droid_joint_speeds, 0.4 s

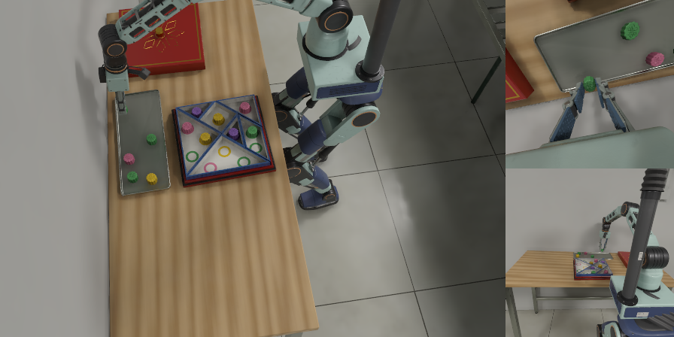R joints -4 53 8 63 -8 55 10, 701 96 73, 15 1 -99, -4 100 1, 27. Torso joints 311. Base. Camera 420 1099 1378, -6 -48 -88, -99 15 -1

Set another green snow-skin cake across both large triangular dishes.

[-0.29, -0.37, -0.02, 0.60, -0.05, -0.18, 0.59, 0.81, 0.001, 0.000, 0.000, 0.000]
